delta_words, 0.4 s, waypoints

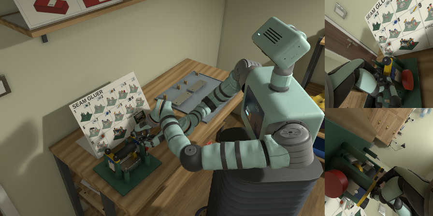R -94 842 856, -90 25 37, -38 -1 -92, 10, tips 12 23 105, 13 54 105, 6 38 55. L -97 838 856, 0 100 -1, 100 0 8, 9, tips 16 -24 104, 13 -55 105, 6 -37 53. Base. Camera 992, 0 61 79, 100 0 0

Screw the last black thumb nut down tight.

R right 1 down 1 cw 7 close 10t506538480i507467481m500500499 L away 1 cw 7 close 9t500464481i507534481m500499500 B500500500
